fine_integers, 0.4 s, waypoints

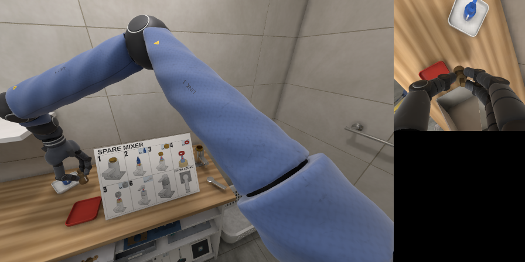R 801 191 140, 7 -6 -100, 74 -67 9, 14, tips 0 -17 176, 15 19 179, -15 19 178. Base. Camera 137 -45 615, 77 -43 -48, -49 -87 0
80119,19058,14001,27943,12407,690,1398,0,-1734,17648,1517,1881,17859,-1517,1947,17833,0,0,0

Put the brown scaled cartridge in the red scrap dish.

71137,21032,12428,27250,14003,705,16,0,-1070,17429,1517,1261,17585,-1517,1400,17588,2,3,-3
